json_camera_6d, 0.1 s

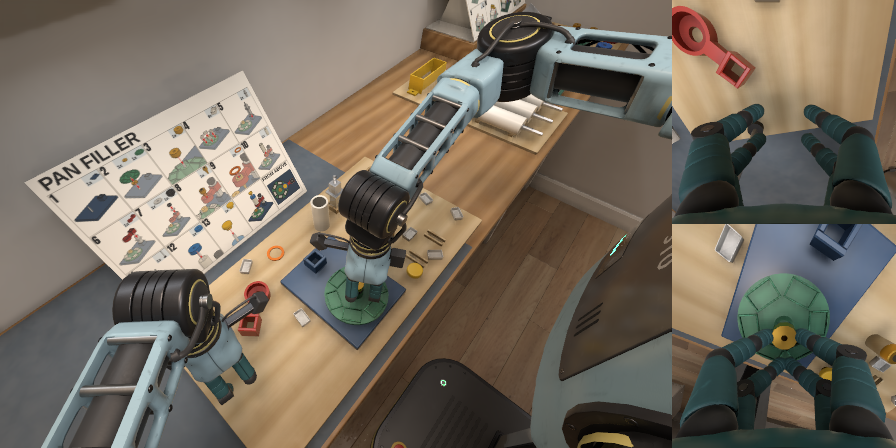R 54 108 586, 3 60 80, 24 -78 58, 19, tips 18 -17 130, 19 18 130, -19 6 131, -19 -4 131. L -162 213 503, 3 61 79, 61 62 -50, 40, tips 18 28 131, 19 -28 131, -19 -29 131, -19 28 131. Base. Camera 608, -3 -61 -79
{"right": {"position": [0.054, 0.108, 0.586], "rotation": [-0.971, -0.170, 0.167, 0.236, -0.778, 0.582], "gripper": 0.019, "thumb": [0.018, -0.017, 0.130], "index": [0.019, 0.018, 0.130], "middle": [-0.019, 0.006, 0.131], "ring": [-0.019, -0.004, 0.131]}, "left": {"position": [-0.162, 0.213, 0.503], "rotation": [0.794, -0.498, 0.349, 0.607, 0.619, -0.499], "gripper": 0.040, "thumb": [0.018, 0.028, 0.131], "index": [0.019, -0.028, 0.131], "middle": [-0.019, -0.029, 0.131], "ring": [-0.019, 0.028, 0.131]}, "base": [0.000, 0.000, 0.000]}

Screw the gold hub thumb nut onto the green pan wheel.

{"right": {"position": [0.047, 0.116, 0.581], "rotation": [-0.660, -0.585, 0.472, 0.750, -0.542, 0.378], "gripper": 0.005, "thumb": [0.019, -0.003, 0.125], "index": [0.019, -0.006, 0.118], "middle": [-0.019, -0.019, 0.115], "ring": [-0.019, 0.021, 0.115]}, "left": {"position": [-0.162, 0.213, 0.503], "rotation": [0.794, -0.497, 0.349, 0.607, 0.618, -0.499], "gripper": 0.040, "thumb": [0.018, 0.028, 0.131], "index": [0.019, -0.028, 0.131], "middle": [-0.019, -0.029, 0.131], "ring": [-0.019, 0.028, 0.131]}, "base": [0.000, 0.000, 0.000]}
